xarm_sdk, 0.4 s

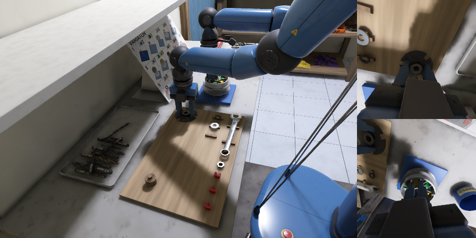R 538 -58 92, -8 9 -99, 68 -73 -12, 13. L 553 126 25, 0 0 -100, 96 27 0, 40. Base. Camera 164 693 544, 47 -62 -62, -84 -54 -9
right.set_servo_cartesian([538.3, -57.9, 92.3, -173.0, 0.0, 42.9])
right.set_gripper_position(120)
left.set_servo_cartesian([553.4, 125.8, 24.8, -180.0, 0.1, 105.5])
left.set_gripper_position(360)
base.move(0.0, 0.0, 0.0)

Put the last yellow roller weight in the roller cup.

right.set_servo_cartesian([538.6, -57.9, 92.9, -173.0, -0.1, 42.9])
right.set_gripper_position(256)
base.move(-0.1, 0.1, 0.0)
